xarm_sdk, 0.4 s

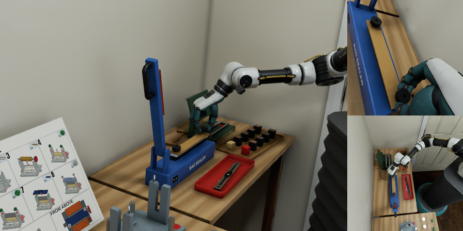R 422 -471 111, 0 0 -100, 99 16 0, 19, tips 14 29 124, 24 63 125, 6 64 125, -10 43 56, -22 42 51. Base. Camera 715 1134 748, -11 -93 -34, -99 9 7
arm.set_servo_cartesian([421.6, -471.5, 110.6, -179.8, -0.2, 99.1])
arm.set_gripper_position(172)
arm.move_thumb(14.2, 28.8, 124.1)
arm.move_index(23.8, 62.7, 125.0)
arm.move_middle(5.8, 63.8, 125.1)
arm.move_ring(-10.1, 42.7, 56.1)
arm.move_little(-21.8, 41.5, 51.1)
base.move(0.0, 0.0, 0.0)

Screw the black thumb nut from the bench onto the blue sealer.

arm.set_servo_cartesian([421.4, -471.2, 106.2, -179.8, -0.2, 91.8])
arm.set_gripper_position(42)
arm.move_thumb(15.4, 44.3, 119.8)
arm.move_index(22.8, 55.6, 123.0)
arm.move_middle(5.6, 56.0, 122.1)
arm.move_ring(-10.2, 43.0, 55.8)
arm.move_little(-21.2, 40.7, 51.7)
